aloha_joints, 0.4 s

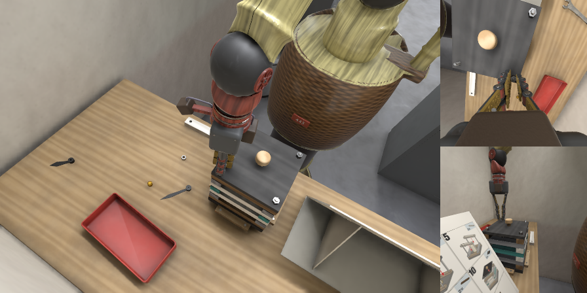R joints 7 13 35 94 0 38 -120, 563 -65 196, -1 0 -100, 92 39 -1, 12. Torso joints 363. Base. Camera 813 65 695, -48 -27 -83, -60 80 8
[0.122, 0.231, 0.616, 1.636, -0.007, 0.660, -2.086, 0.09, 0.363, 0.000, 0.000, 0.000]

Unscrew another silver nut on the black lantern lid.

[0.121, 0.231, 0.616, 1.636, -0.008, 0.659, -2.310, 0.21, 0.363, 0.000, 0.000, 0.000]
